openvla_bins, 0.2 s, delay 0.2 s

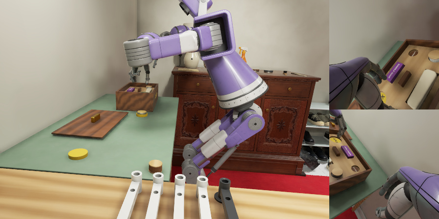R -93 -295 1484, -4 97 26, -92 7 -38, 26, tips 15 26 124, 24 67 125, 6 68 125, -10 40 66. L -129 -152 1163, -5 96 27, 89 17 -43, 64, tips 15 -7 125, 24 -86 125, 6 -86 126, -10 -40 66. Base. Camera 1072, 4 -96 -27

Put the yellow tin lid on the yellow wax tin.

128 128 128 128 128 128 69 128 128 128 128 128 128 128 128 128 128 128 128 121 141 93 128 130 127 169 128 128 128 128 128 128 128 128 128 128 128 128 128 128 128
